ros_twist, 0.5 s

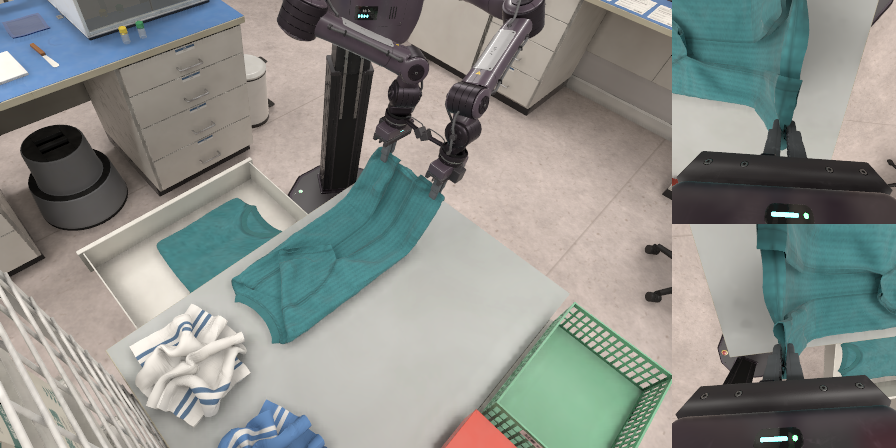R 438 -4 961, 5 -8 -100, 55 -83 9, 6. L 591 98 960, 5 -9 -100, -54 83 -10, 8. Base. Camera 1303 -365 1816, -59 16 -79, 17 98 7

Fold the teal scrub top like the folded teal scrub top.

right_twist: {linear: {x: 0.041, y: -0.073, z: 0.044}, angular: {x: 0.14, y: 0.10, z: -0.01}}
right_gripper: {position: 0.007}
left_twist: {linear: {x: 0.042, y: -0.073, z: 0.045}, angular: {x: 0.16, y: 0.09, z: 0.00}}
left_gripper: {position: 0.006}
cmd_vel: {linear: {x: 0.000, y: 0.000}, angular: {z: 0.000}}
